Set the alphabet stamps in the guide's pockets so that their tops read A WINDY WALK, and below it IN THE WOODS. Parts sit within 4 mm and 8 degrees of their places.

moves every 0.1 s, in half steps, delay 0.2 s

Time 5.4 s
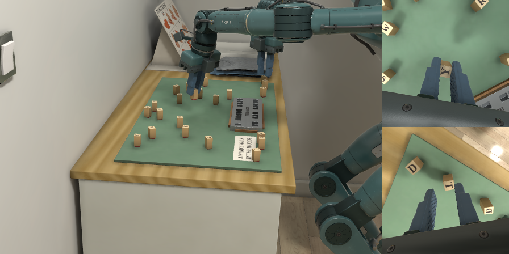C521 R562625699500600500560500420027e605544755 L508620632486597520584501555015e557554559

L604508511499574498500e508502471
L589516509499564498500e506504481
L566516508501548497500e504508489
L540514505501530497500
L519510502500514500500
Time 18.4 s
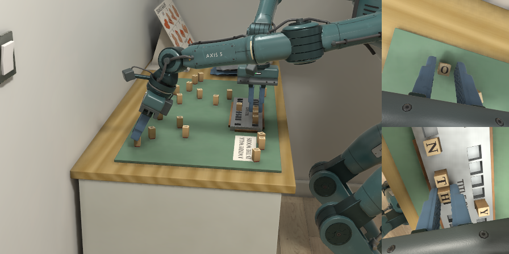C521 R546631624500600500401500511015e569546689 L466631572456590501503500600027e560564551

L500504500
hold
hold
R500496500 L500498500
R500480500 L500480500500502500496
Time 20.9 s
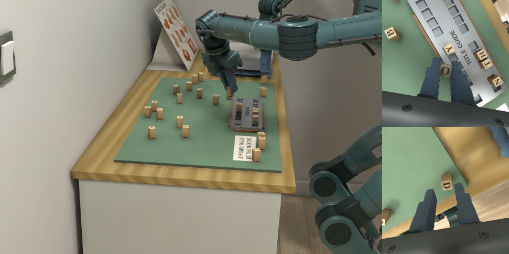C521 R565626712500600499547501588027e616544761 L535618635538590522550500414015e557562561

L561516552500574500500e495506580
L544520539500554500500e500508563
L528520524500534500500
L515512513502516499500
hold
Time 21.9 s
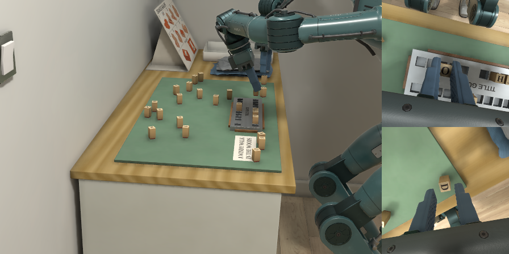C521 R565626712500600500547500589027e616544761 L551622648543590496489500401015e556564581

R499518498 L502538499
R499532498 L500530500
R500530500 L498522501
R500524500 L500516500
R500516500 L499510498
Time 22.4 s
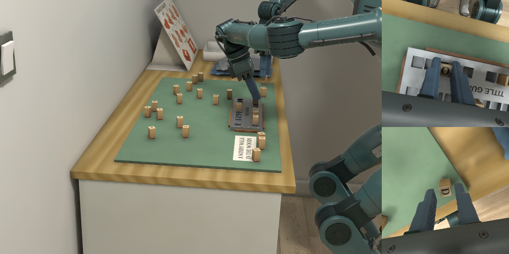C521 R565631712500600500546500589027e614546760 L551630648544590495489500401015e556569582

R500508500500502500485 L500506500500500500512
hold
L500500500
hold
R500496500 L500496500
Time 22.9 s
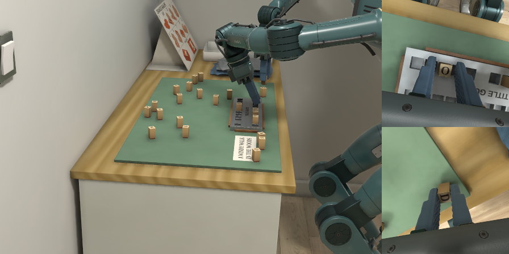C521 R565633712500600500547500588015e613547760 L551632648544590495489500401027e557570582

R500478500 L500474500
R500460500500498500496 L496454496e494468492
R500452496500494500500 L472454480501498506500e493464481
R498452487502488499500 L447468461500494513500
R494456470502474499500 L422480441502492517500
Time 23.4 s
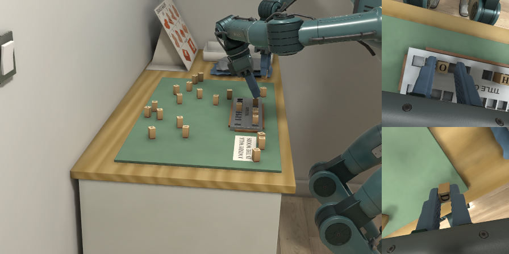C521 R565627712500600500546500589015e615546761 L550625647543590496489500401027e556566581

R490464453500456500500 L402488428502490521500
R483480435500438500500 L392494422501488524500
R480494418500422500500 L388498417499488525500e505484460
R480500410500416500500 L387502415499488525500e503484470
R480500405498412501500 L388504417500488527500e502488477
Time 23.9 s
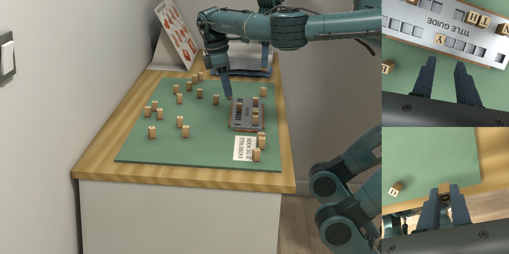C521 R561618700501600500507500600015e608541757 L525621629525597500499500400027e555560570

R478500406498412501500 L400508424499488525500
R478500406499412503500 L415514435497490521500
R480502405499410503500 L436520451498494514500
R480502410500412500500 L459522471498496510500
R481508416500420500500 L480514487
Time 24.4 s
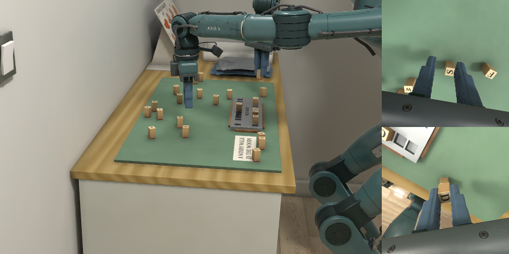C521 R554618671500600500424500565015e585540736 L496624607503600500509500400027e556559565

R484516427498432501500e464508435
R488518448498450501500e475512454 L499500503
R490516467498466501500e484510468
R495510485500484500500e493506486
hold
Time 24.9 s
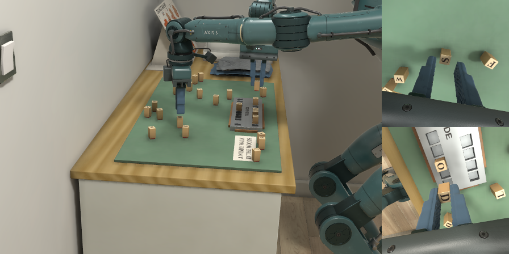C521 R550622654500600500401500514015e575543721 L493626606500600500510500401027e556560566

hold
hold
R500518500500500500500
R500536500 L500502500
R500538500 L500518500500496500500
R500528500 L502532499500494500500
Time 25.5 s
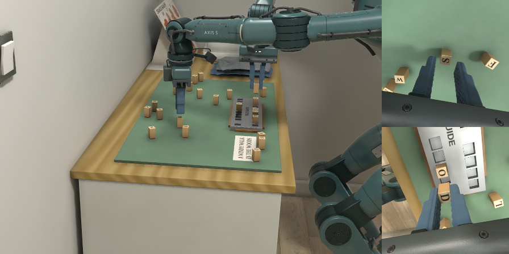C521 R550624653500600500401500512015e575545720 L493626606500600500510500401027e556560566

R500522500 L502532499
R500516500 L500524500
R500510500 L498516501
R500506500500500500512 L500508500500500500485
L500502500
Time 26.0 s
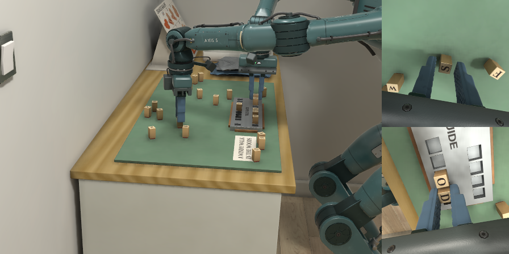C521 R550631653500600500401500512015e574549719 L493632606500600500513500401027e556564567

hold
hold
R500496500 L500496500
R500478500 L500478500
R499460503500502500500 L499458498501500502496
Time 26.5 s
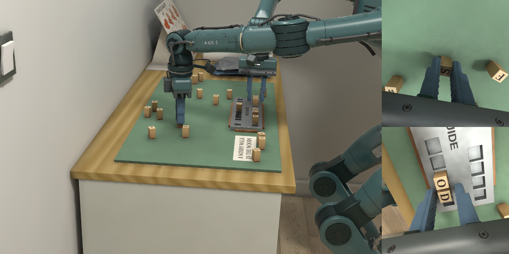C521 R550632653500600500401500512027e574549719 L493633606500600500513500401015e556564567

R489460519500522500500 L500450500
R476468537500544500500 L506454504500498500500e499470489
R466476553500564500500 L523458520499484498500
R458480565500578500500 L544464539499470498500
R452488575500588500500 L563480560500456500500
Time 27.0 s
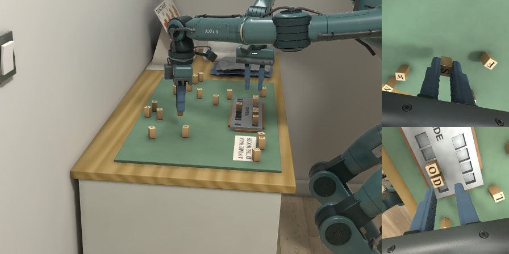C521 R546623659500600500406500534027e577544725 L494622607500600500515500401015e556557564

R450498576499592498500e520492532 L579494575500446500500
R450500576499594498500 L589500581500440500500e498496505
R450498576500592500500 L591500585502438499500e495492518
R450500576500592500500 L593500588502436499500e494494529
R451502578500592500500 L593502588500436500500e494498538
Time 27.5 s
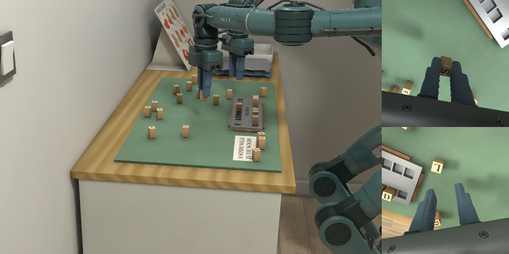C521 R535621677501600500456501590027e581543732 L512618623499600500553500416015e556556562

R451502578502592499500 L592502586500436500500e493500550
R450500576502594499500 L590502583502438499500e495504554
R449500574499594498500 L582506576502444499500e497504557
R452502575500590500500 L570512566502450499500
R456512569500582500500 L551518549500462500500
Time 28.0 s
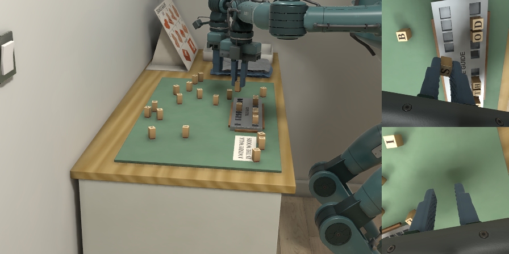C521 R522621699500600500543500590027e583544735 L538618646500600500592500460015e555555573

R463520556500570500500 L533520531499476498500
R471520541500552500500 L516512514502488499500
R482516527500534500500
R491508513501516502500 L500500500500500500500
hold
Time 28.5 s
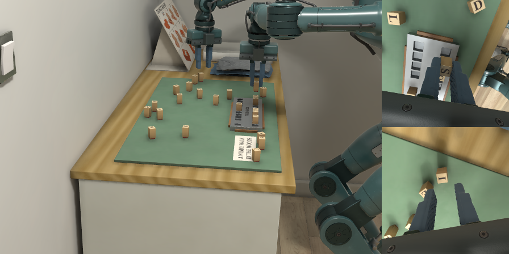C521 R511625717501600500593500537027e581549732 L551622658500600500599500489015e555557583

hold
hold
L500518500
R500502500 L500534500
R500516500 L500536500
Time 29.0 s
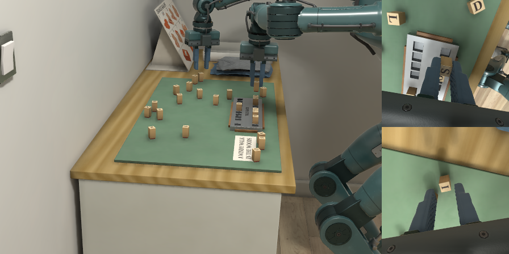C521 R510626718500600500594500533027e581549732 L551623658500600500599500489015e555558583

R500530500500498500500 L499530498
R500530500 L499524498
R499524498 L500516500
R499514498 L500510500
R500508500500500500485 L500506500500500500512
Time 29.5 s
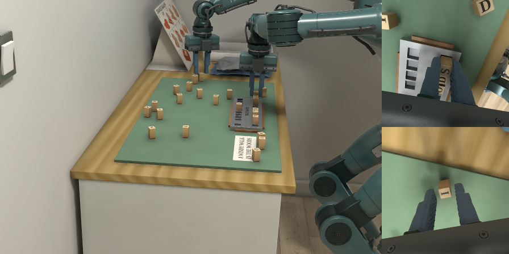C521 R510631718500600500594500534027e580552732 L551631658500600500599500489015e556562583

R500504500
hold
hold
R500496500 L500496500
R500478500500500500496 L500478500
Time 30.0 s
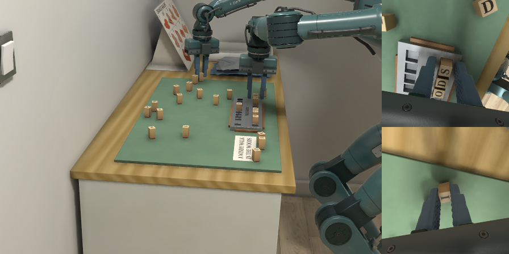C521 R510633718500600500594500534015e580553731 L551632658500600500599500489027e556563584

R502458499 L500460496
R504450494 L498458470500496500500e496472469
R505452487499502498500 L497468439500490500500e497474439
R508458467499504498500 L495476409500484500500e501480412
R515464444500508500500 L494482389500480500500e510482390
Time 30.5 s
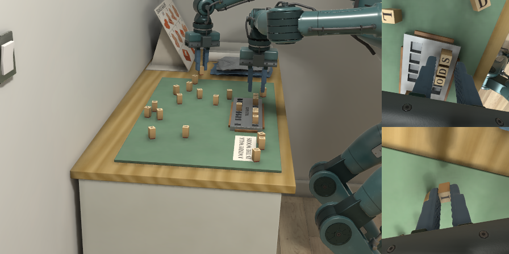C521 R510626717499600500594500534015e581549732 L551625655500600500600500490027e555559580

R522480418502512499500 L494490378500480500500
R527492400500514500500 L493496372500480500500
R528502390499514498500 L494502369499478498500
R529500387499514498500 L494502371499478498500
R530500385499516498500 L493500372499478498500e562490396
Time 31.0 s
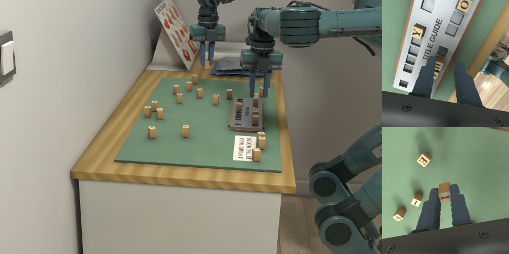C521 R515618696500600500597500524015e579543728 L548621621500600501599500510027e562555544

R530500385500516500500 L492500375498478501500
R530500385500516500500 L494506385498480501500
R531500387500516500500 L496516402499484498500
R532500384499516498500 L496520428499488498500
R531500387499516498500e484492423 L496518455500492500500
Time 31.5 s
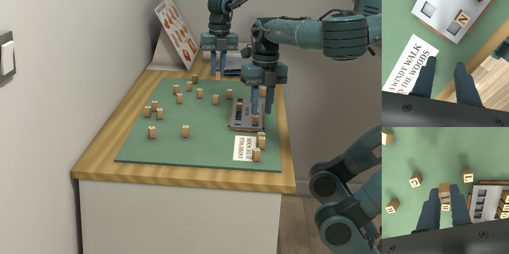C521 R522618668500600501599500511015e574541716 L546622590500600500596500528027e577555522

R529500387497516499500 L498512479
R529502387498516501500
R527508397500514500500 L500500500
R522514413500512500500
R516518437500508500500
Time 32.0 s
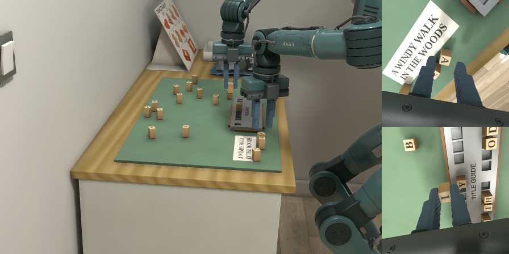C521 R531619633500600500600500494015e570540690 L545626579500600500594500534027e584556516

R511518459500506500500
R506510481
R502502495
hold
hold
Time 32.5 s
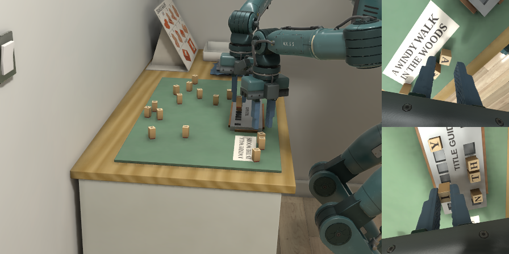C521 R534622620500600501599500488015e570543681 L545625579500600500594500534027e584556516

R499518503498498501500
R499536503 L500504500
R498538501 L500518500
R500530500 L500532500500502500500
R500524500 L500532500
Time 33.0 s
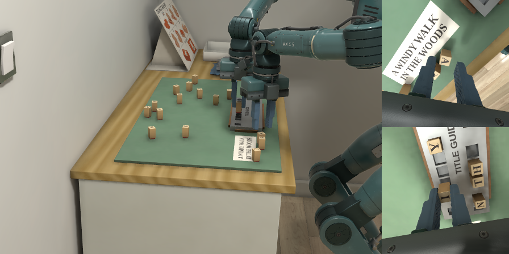C521 R534627620500600500599500489015e569545682 L545626579500600500594500534027e584556516

R500516500 L500524500
R498508501 L498514501
R498506501500500500512 L500508500500500500485
hold
hold
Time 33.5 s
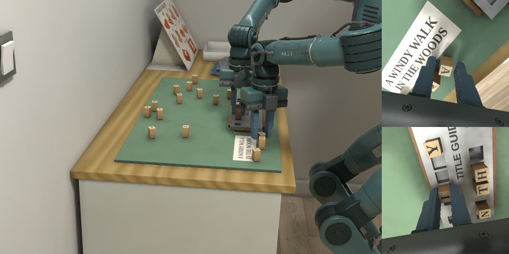C521 R534632620500600500599500489015e569549681 L545633579500600500594500534026e583559517

hold
R502496499 L500496500
R502478499 L500478500500500500496
R502460504500496500500 L500460500
R507458519500478500500 L499452503500496500500
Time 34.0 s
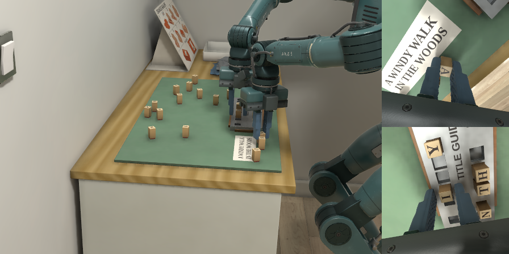C521 R534631620500600500599500489027e569549681 L545632579500600500594500534015e583559517

R515466539500458500500 L497452504500488500500
R523476556500436500500 L495460509500472500500e491480504
R529482568501422502500 L492470515500454500500
R533490575501416502500 L488484521500436500500
R534498579500410500500 L486496527500422500500
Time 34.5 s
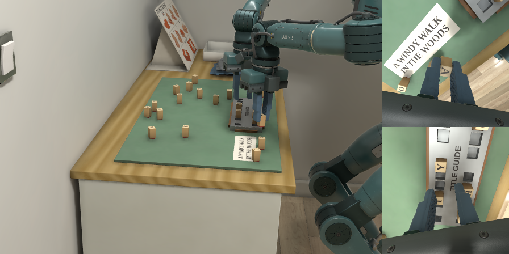C521 R538622630500600500596500527027e569542691 L544620580500600500588500548015e584554516

R533500580500408500500 L486500529500414500500
R533500580501408502500 L486500529500410500500e474500524
R533500580503410501500 L486500529500408500500e474498524
R533500580502410499500 L486500529501408502500e475500526
R533502580502410499500 L486502529501408502500e478500522
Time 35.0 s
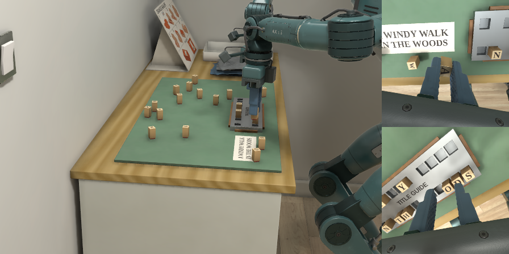C521 R548621652499600500542501591027e574539714 L541619588500600500529500596015e577554522

R534502577501412502500 L484500530501408502500e478500524
R531510572501418502500 L484500530502406499500e477502527
R525518559500430500500 L486500529502408499500e479502526
R518520545502448499500 L486506529501408502500
R512516530502466499500e514504520 L486510529501408502500
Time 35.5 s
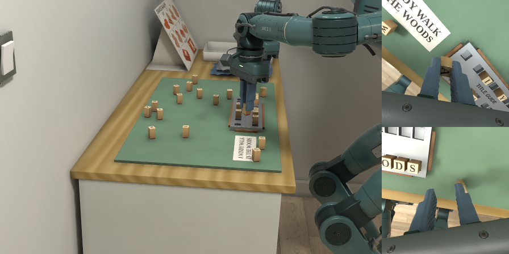C521 R557623672499600500464500593027e584539735 L537619596501600500445500583015e571554529

R506510513500484500500e506498508 L486514527500416500500
R501502502500496500500 L487512524500430500500
L491508518501448502500
R500500500 L494504510501466502500
L497502504500484500500
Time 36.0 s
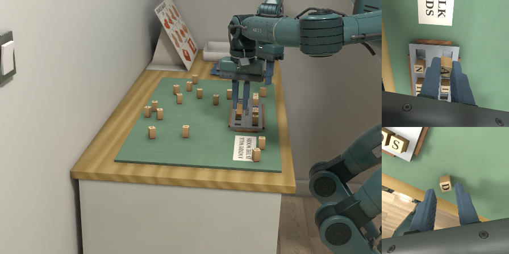C521 R559626677500600500444500583027e588540740 L533622604500600500402500518015e566556537

hold
R500500500
L500500500500500500500
L500502500
L499518503
R500502500 L499534503
R498518501 L500536500
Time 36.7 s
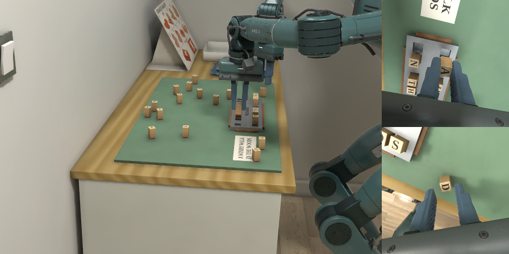C521 R559626677500600500445500583027e588540740 L533624605500600500401500511015e565557538

R499532503 L500530500
R501532502 L500522500
R500524500 L500518500
R499514498 L500510500
R500508500500502500485 L500504500500500500512
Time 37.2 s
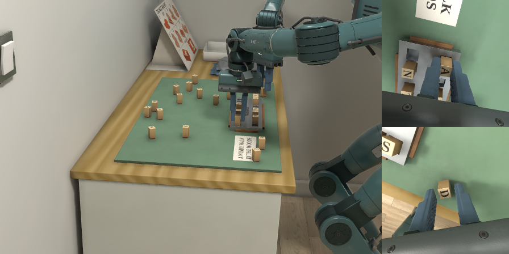C521 R559631678500600500444500583027e587543739 L533631605500600500401500511015e565561539

R500504500 L500502500
hold
hold
R500496500 L500496500
R500478500500500500496 L500478500
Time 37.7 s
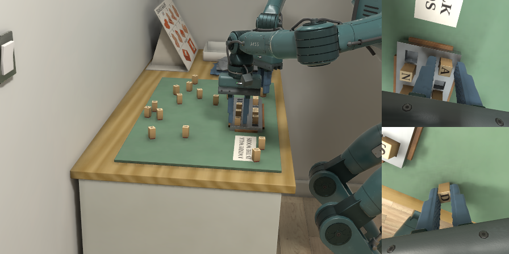C521 R559633678500600500445500584015e586545739 L532632605500600500401500511027e565561539

R500458500 L496460497500502500500e499478498
R500452500 L475460490494514501500e493470508
R498452496500496500500 L447468479487528502500
R489458472500484500500e489474478 L421474470482542504500
R474464442500470500500 L404478463479550508500
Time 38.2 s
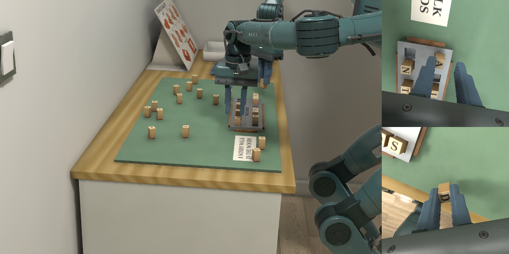C521 R559623677500600500444500583015e589540740 L526624603499600495402500522027e564556540

R458480414500456500500 L392488457478556511500
R449496396500444500500 L387496456477560511500
R444500383500438500500 L381500458478560515500
R443500381498438501500 L383500462480560519500e489498528
R448506390498444501500 L394506465483556520500e494500523
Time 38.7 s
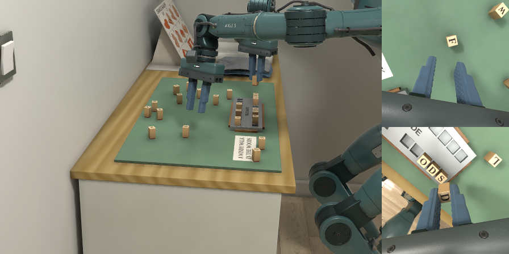C521 R547618653501600501414500551015e575540718 L497621592482596480427500568027e559554550

R454514407498450501500 L407512470489548519500
R466518432499464503500 L431518478494534514500
R476518456499476503500 L456516488496522511500
R488512481 L479510497496512506500
R496506496 L493504499499504503500
